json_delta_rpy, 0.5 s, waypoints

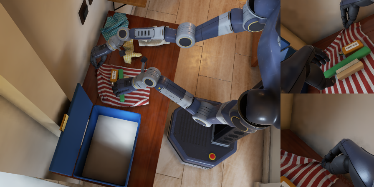R 750 -28 54, 18 39 -90, 87 36 32, 0, tips 16 40 125, 21 49 125, 7 46 125, -12 47 121, -28 49 109. L 572 70 69, 9 -6 -99, -97 -25 -7, 46, tips 15 -16 124, 21 -78 125, 4 -77 125, -12 -78 122, -28 -80 109. Base. Camera 402 538 1233, 7 -37 -93, -97 -23 2

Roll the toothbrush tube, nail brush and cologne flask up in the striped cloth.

{"right": {"position": {"x": 0.0, "y": 0.1, "z": 0.0}, "thumb": {"thumb_x": 3.1, "thumb_y": 31.9, "thumb_z": -15.8}, "index": {"index_x": -1.9, "index_y": -18.2, "index_z": -8.8}, "middle": {"middle_x": -2.1, "middle_y": -8.2, "middle_z": -4.9}, "ring": {"ring_x": 0.0, "ring_y": -0.2, "ring_z": -0.1}, "little": {"little_x": 0.1, "little_y": -0.1, "little_z": -0.1}}, "left": {"position": {"x": -39.7, "y": 2.6, "z": -27.3}, "rotation": {"roll": 0.4, "pitch": 4.9, "yaw": 1.5}, "thumb": {"thumb_x": 0.1, "thumb_y": 0.3, "thumb_z": 0.0}, "index": {"index_x": 0.0, "index_y": 0.2, "index_z": -0.8}, "middle": {"middle_x": 0.0, "middle_y": 0.4, "middle_z": 0.5}, "ring": {"ring_x": 0.0, "ring_y": 0.2, "ring_z": 0.0}, "little": {"little_x": 0.0, "little_y": 0.2, "little_z": 0.0}}, "base": {"forward": -0.1, "left": 0.0, "turn_left": 0.0}}
